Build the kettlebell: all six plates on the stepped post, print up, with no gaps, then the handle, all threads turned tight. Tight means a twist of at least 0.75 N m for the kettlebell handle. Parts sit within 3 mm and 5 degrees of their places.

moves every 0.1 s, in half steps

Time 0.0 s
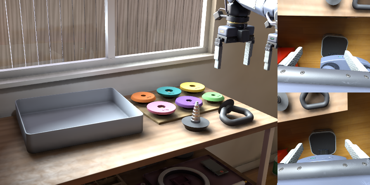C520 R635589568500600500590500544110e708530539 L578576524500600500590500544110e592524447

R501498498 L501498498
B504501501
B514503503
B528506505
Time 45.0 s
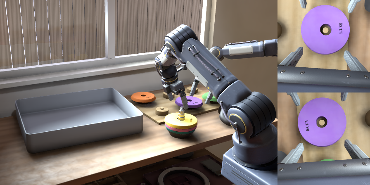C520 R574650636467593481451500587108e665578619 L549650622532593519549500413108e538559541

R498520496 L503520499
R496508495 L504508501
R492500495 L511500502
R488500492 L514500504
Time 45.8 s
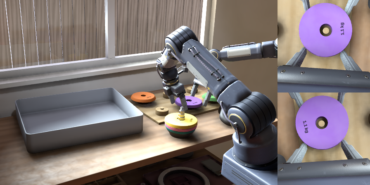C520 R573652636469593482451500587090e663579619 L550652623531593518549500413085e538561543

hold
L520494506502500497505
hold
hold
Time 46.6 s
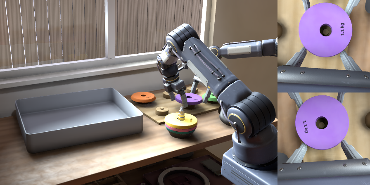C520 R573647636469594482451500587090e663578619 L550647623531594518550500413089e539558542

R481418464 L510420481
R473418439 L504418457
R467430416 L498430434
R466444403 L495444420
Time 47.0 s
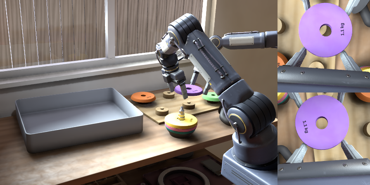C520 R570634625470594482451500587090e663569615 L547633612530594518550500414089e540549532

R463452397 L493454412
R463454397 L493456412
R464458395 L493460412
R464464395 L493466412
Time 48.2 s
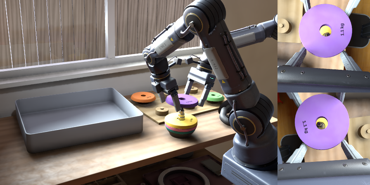C520 R556627572470594483451501587090e648554602 L533627559530593519551501414090e546530490

R485492471 L515498488
L517496499
hold
hold
R489494488 L518506505
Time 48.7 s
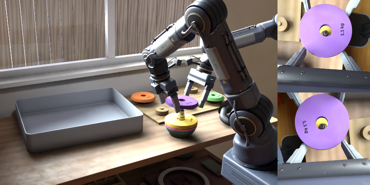C520 R556628571470594482451501587090e647554601 L533627558530593519550501414090e547530488

R490504489 L519520503
R490526489 L519538503499504494500
R489542491 L518548505
R489542491 L519546508
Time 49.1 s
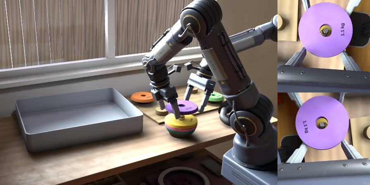C520 R556634571470594482451501587090e646556602 L533635558530594518550500414090e544532491

R489528491 L520534506
R490518489 L518524505
R488512490 L518518505
R488508490 L517512507
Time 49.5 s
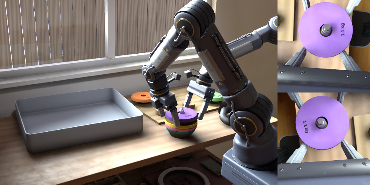C520 R556641571470594482451501587090e644558603 L533642558531594518550500413090e540535494

R488504490 L518508505
hold
hold
hold
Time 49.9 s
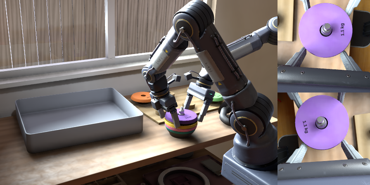C520 R556643571470594482452501587091e643559603 L533643558531593518550500413090e540535494

R493492493498498506503 L511502502501502496503
R498492496498498506507 L506502499501502496508
R501492498 L502502497
R504492501499498504517 L499502494499502497518
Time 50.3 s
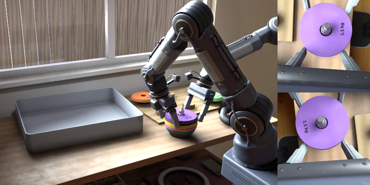C520 R556642571469593482451500587097e644559603 L533643558532593519549500413094e539535494

R508488503 L497498493
R511488505499500502500 L492490495
R513474506 L490472493
R515458510 L489454498
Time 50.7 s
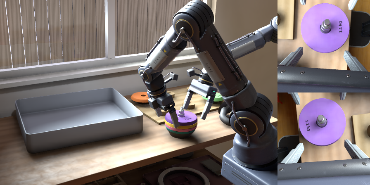C520 R558638572468593481451500587108e647557604 L531639556533593518549499413108e540535493

R521444530500502500500e538488508 L483442522501496498500
R523442553500502500496 L477446554503492499460
R521462581500504500500 L476472584504484498460
R517484598500504500500 L480494604505474496460
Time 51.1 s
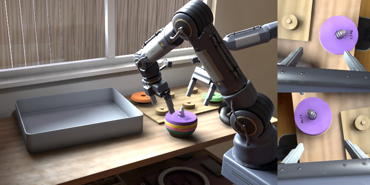C520 R562629585467593482453500588104e656555606 L526631569533592522556500417099e539535496

R517502602500506500500 L481510612508468496500
R518506603500506500500 L480510614509464497460
R523506604502506501500 L479510613511458495460e484530564
R523506599502506501500 L477510612511456495460
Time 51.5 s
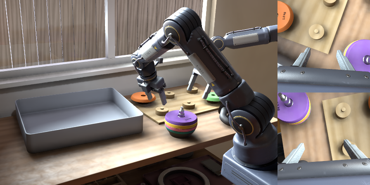C520 R566630607466593483456500590104e662560610 L521634593528589536577502436066e534542508

R522506591 L476512613512454496460
R517506573500504500500 L474512609512456496460
R513504554 L472512608511456495460
R510504535e503518509 L471514610511456495469
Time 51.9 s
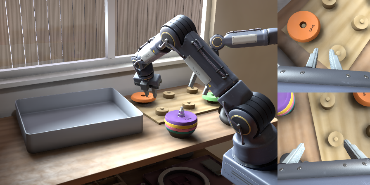C520 R569632621466593484458500591104e664564613 L516637617518585549593502463028e533549522

R505502518e500514507 L471514610511458495500
Re498506503 L471512606509462497500
L473510595508470498500
L478510581506476499500
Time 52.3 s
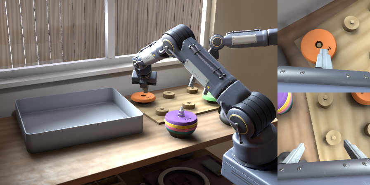C520 R569632623466593484458500591104e665566614 L510640638508582557599500486000e535558537

L482508557506484499500
L490504537
L495500516502496501500
hold
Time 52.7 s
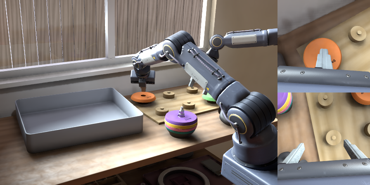C520 R569632623466593484458500591104e665565614 L508641645505581558600500492000e537565544

hold
hold
R501498498 L499514497
L499526497
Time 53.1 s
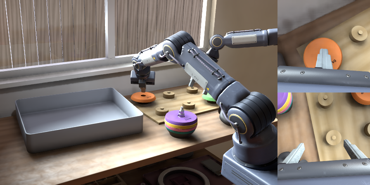C520 R569632622466593484458500591104e665565614 L508643645505581558600500492000e536565544

L502526497
L501514498
L501510498
L501508498500500500532
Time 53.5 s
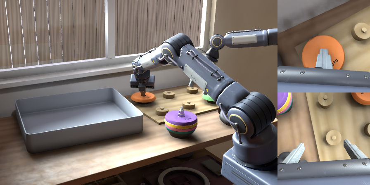C520 R569632622466593484458500591104e665565614 L508646645505581559600500492000e536567545

hold
L504500498
hold
L501498498
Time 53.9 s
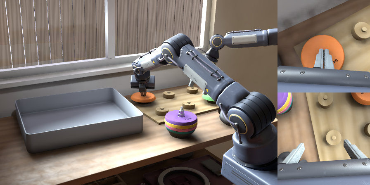C520 R569632622466593484458500591104e665565614 L508647645505581559600500492002e535567545

hold
L500496500
L500494500
L500492500
L500484500502502501500
L501474498502504501500
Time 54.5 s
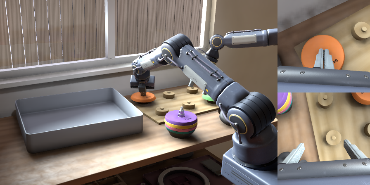C520 R569632623466593484458500591104e665566614 L508647645505581558600500491002e535567545

L505456492502508501500
L512446482502514501500
L526460457500524500500
L539478433500536500500
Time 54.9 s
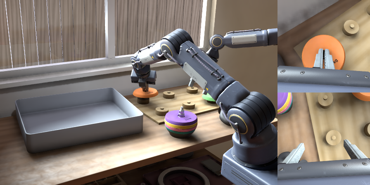C520 R569632623466593484458500591104e665565614 L511639639513581557597500478004e534562540

L548492416500544500500
L553496413503552499500
L554498414501552498500
L550500416500548500500
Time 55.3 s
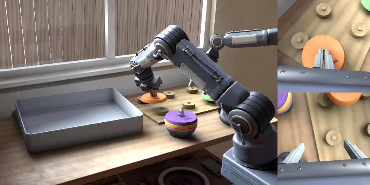C520 R569632622466593484458500591104e665565614 L522640622532581549584500445004e528558528

L547504425500538500500
L537508440501526498500
L525508462501514498500
L516506472500508500500
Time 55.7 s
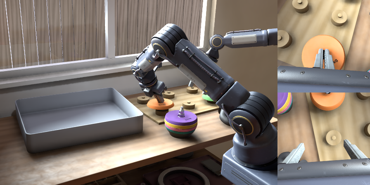C520 R569632622466593484458500591104e665565614 L528642611540581543573500432003e526556521

L510500485500504500500
L504496493
hold
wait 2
L501502498
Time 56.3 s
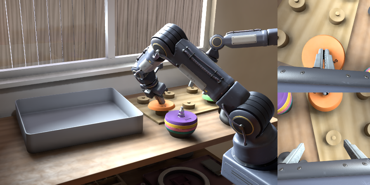C520 R569632622466593484458500591104e665565614 L529643610541581542572500431003e526555520

L501510498
L501512498
L502508497500500500495
L502504497
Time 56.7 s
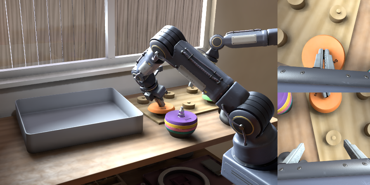C520 R569632622466593484458500591104e665565614 L529646610541581542572500431003e525557521

L499502497
hold
hold
hold
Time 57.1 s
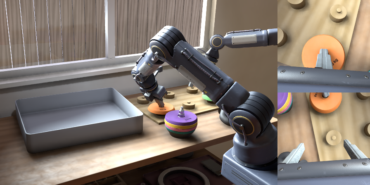C520 R569632622466593484458500591104e665566614 L529647610541581542572500431000e525557521

R501498498 L504498498
R492500495 L504492498
R478504490 L501484498
R457508486 L501474498
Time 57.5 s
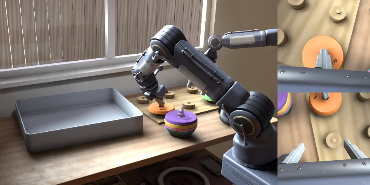C520 R566633621466593484458500591104e663566614 L529645610540581542572500431000e525557521

R441512480 L499468497500502500540e512486500
R424514477 L489468491496512507540
R417516474 L473474482491524513540
R421516474 L456480476487540520540
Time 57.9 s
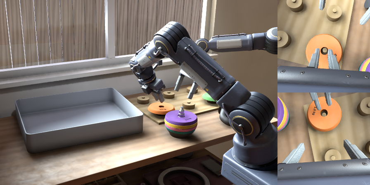C520 R550636617466593484458501591104e648570612 L525639607540585534564501423027e528554521

R435514479 L444488468482546524540
R457508486 L451494473484540521540
R472504489 L467498481490528515540
R489500495 L485500490495514508540
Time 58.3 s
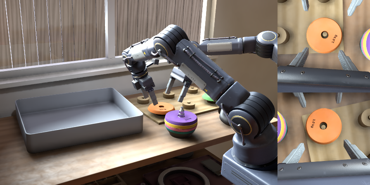C520 R541638614466593484458500591104e638574609 L515638603535592516542500409085e528557526

L496498495
R503498499
hold
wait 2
L504498501
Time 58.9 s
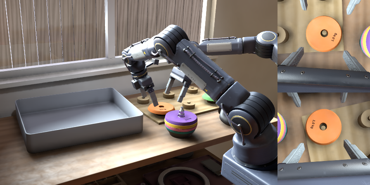C520 R540638614466593484458500591104e637574608 L515638602534593515541500409103e528557527

L506498502
hold
hold
hold
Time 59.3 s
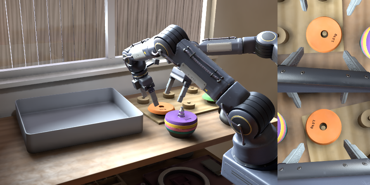C520 R541638614466593484458500591104e637574608 L516638603534593515541500409103e528557527

R502516501e498518506 L501516498
R502534501 L501534498
R502546501 L501548498
R502544501 L503548499
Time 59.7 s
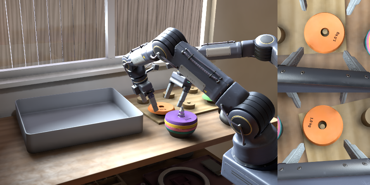C520 R540646614466593484458500591104e637578610 L515646603534593515541500409103e527560528

R503542499 L503542499
R501534498500500500481 L503534499502500501481
R499522497 L504520501
R498508496 L506508502
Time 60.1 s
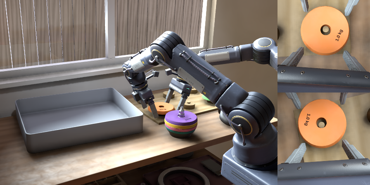C520 R540652614466593484458500591088e636581610 L516652603534593516541500409103e526563529

R493500496 L511502502
R492498495 L514500504
R490498493 L514498504
R488496492 L518496505
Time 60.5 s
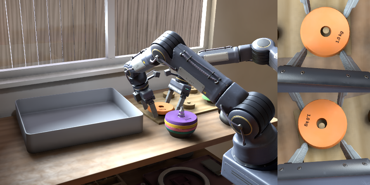C520 R539652614467593484458501591085e635582610 L516652603533593516542501409087e526563530

R488496492501502503500
hold
hold
R488482492 L518484505
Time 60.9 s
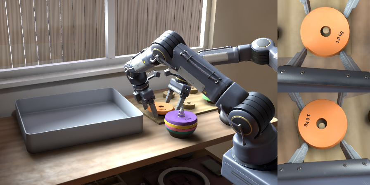C520 R539652614468593485458500591086e634582609 L516652603532593516542501409087e526562530

R488468492 L518470505
R488444492 L519446503
R492428487 L522430500
R499416468 L529418481
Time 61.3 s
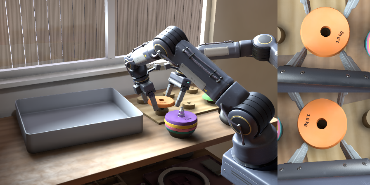C520 R539643613468594485458500591086e634577608 L516643603532593516542501409087e528558528

R506414447498500506500e522454493 L539416459501500496500
R514418423498498506500e527450491 L546422434501498496500
R519430412498496506500e528450490 L552434421502496494500
R521442406498496506500 L553446415502496494500
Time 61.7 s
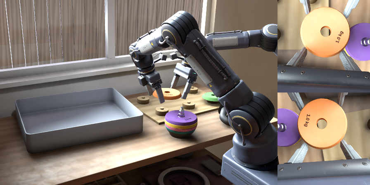C520 R545629599469594484455500589086e641566606 L522629588531593517545501411086e533545514

R522450404498494506500 L554454414501494496500
R523468400498494506500 L558472409501494496500
R524486398498494506500 L558490409502496494500
R519498409 L552502421500498493500
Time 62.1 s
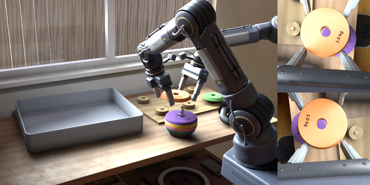C520 R552626580469594483451500587086e646557603 L530625568530593519549501413086e542534497

R514500423497498505500e504486491 L546506437
R508500441e502492494 L539504456
R502496456e499494494 L532500473501502496500
R494492472 L525498488
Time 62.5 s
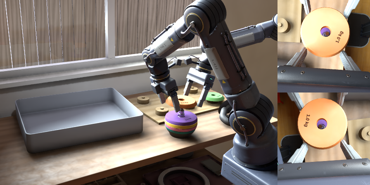C520 R555627571470594482451501587086e647554601 L533627559530593518550501413086e547530489

hold
hold
hold
R492496487 L522502503
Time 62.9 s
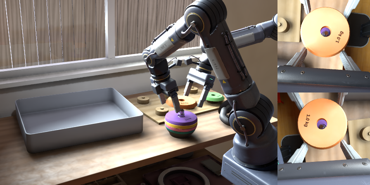C520 R555628571470594482451501587086e647554601 L533627558530593518550501413086e547530489

R494504487 L525510502
R493518488 L522526503
R489528491 L520534506
R488528490 L518534505
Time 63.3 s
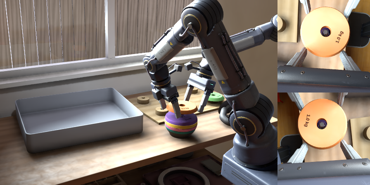C520 R556634570470594482451501587086e646556602 L534634558531593518550500413087e545531491

R488518490 L518524505
R489514488 L518520505
R488512490 L518516505
R488508490 L518512505
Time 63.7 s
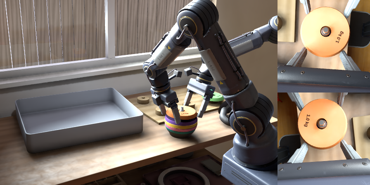C520 R556639570470594482451501587086e645557602 L534638558531593518550501413086e542533493

R488502492 L517508507
R488498490 L518504505
hold
hold
R493492493498500506503 L513500502501502496503
